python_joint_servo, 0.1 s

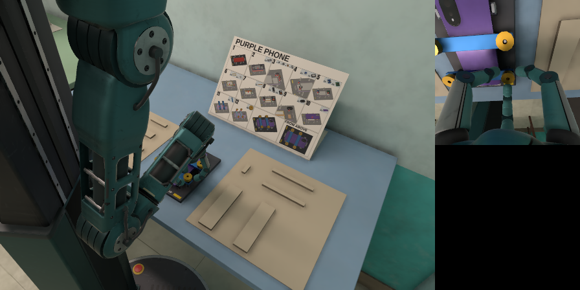R joints -56 -22 136 33 -90 129, 137 195 54, 0 0 -100, 42 -91 0, 33, tips 0 -24 152, 22 13 152, -22 13 152. Torso joints 731. Base. Camera 212 -382 719, 0 73 -68, 100 5 6
arm.servo_j([-0.984, -0.392, 2.370, 0.580, -1.563, 2.246])
arm.gripper.move(0.033)
arm.move_thumb(0.000, -0.024, 0.152)
arm.move_index(0.022, 0.013, 0.152)
arm.move_middle(-0.022, 0.013, 0.152)
torso.move(0.731)
base.move(0.000, 0.000, 0.000)

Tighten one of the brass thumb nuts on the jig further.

arm.servo_j([-0.983, -0.392, 2.390, 0.581, -1.579, 2.256])
arm.move_index(0.022, 0.012, 0.153)
arm.move_middle(-0.022, 0.013, 0.153)
